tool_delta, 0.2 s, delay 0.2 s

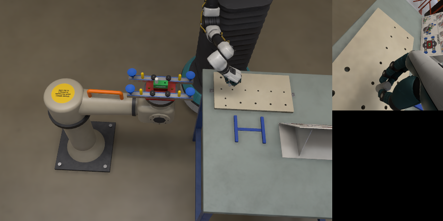R 375 1583 1023, 0 100 0, 100 0 -9, 10, tips 15 32 124, 24 57 126, 6 58 125, -10 42 57, -21 40 51. Base. Camera 2524, 2 88 47, 100 -2 0

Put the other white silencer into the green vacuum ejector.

R489395475500501506490t501514495i499493497m499492496r500501499l500500500 B500500500
